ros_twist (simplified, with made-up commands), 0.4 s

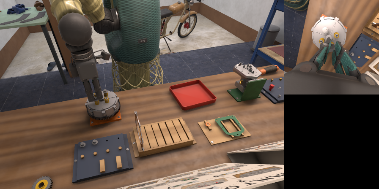R 743 -345 121, 0 1 -100, 100 8 0, 15. Base. Camera 1266 -307 529, -73 19 -65, 29 96 -4

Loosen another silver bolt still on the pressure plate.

twist: {linear: {x: 0.000, y: 0.000, z: -0.021}, angular: {x: -0.01, y: 0.00, z: -1.63}}
gripper: {position: 0.015}
cmd_vel: {linear: {x: 0.000, y: 0.000}, angular: {z: 0.000}}
